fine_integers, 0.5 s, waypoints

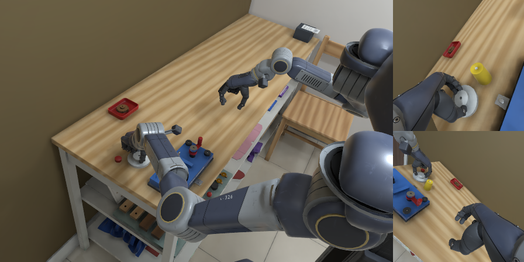R 398 -346 174, 0 0 -100, 100 8 0, 45, tips 15 17 124, 24 77 125, 6 77 125, -10 40 66, -22 39 59. L 606 -61 27, 0 0 -100, -82 58 0, 34, tips 15 -23 124, 24 -72 125, 7 -71 125, -10 -40 63, -21 -39 57. Base. Camera 212 556 820, 24 -71 -66, -89 -43 15
39814,-34577,17421,-21297,-23049,9,4478,1516,1712,12438,2396,7704,12537,580,7675,12506,-963,4041,6593,-2154,3941,5911,60621,-6088,2670,-14420,27860,-3,3384,1498,-2273,12394,2397,-7239,12531,650,-7074,12488,-995,-3987,6317,-2134,-3947,5669,0,0,0

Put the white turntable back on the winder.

39835,-34541,17474,-21298,-23050,8,4558,1504,1725,12438,2396,7766,12555,583,7657,12501,-971,3963,6581,-2132,3942,5884,57048,-5604,10670,-14455,27917,2,1911,1642,-4273,11850,2301,-6043,12331,629,-6061,12203,-994,-4000,5961,-2060,-4049,5357,5,23,7
